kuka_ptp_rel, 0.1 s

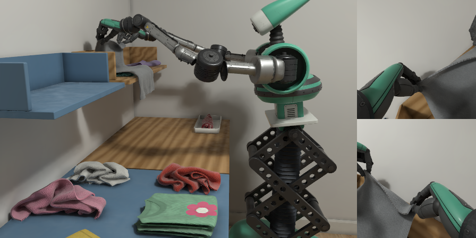R joints 101 26 -68 54 81 -23 7, 794 -94 493, 64 45 -62, 62 17 77, 0, tips 16 39 124, 24 48 125, 6 46 124, -10 43 56, -22 42 51. L joints 97 22 -51 55 49 -41 13, 797 142 504, 67 -17 -72, -69 19 -69, 0, tips 17 -38 126, 25 -53 127, 7 -51 127, -10 -43 55, -22 -42 50. Torso joints 238. Base. Camera 243 1557 511, 15 -96 -23, -99 -15 0

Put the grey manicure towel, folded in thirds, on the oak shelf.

R: PTP_REL {A1 -1.01, A2 1.24, A3 0.03, A4 2.11, A5 -0.58, A6 0.51, A7 0.97}
L: PTP_REL {A1 -1.49, A2 1.30, A3 0.07, A4 2.85, A5 -1.19, A6 -0.23, A7 1.69}
L: GRIP(0.1)
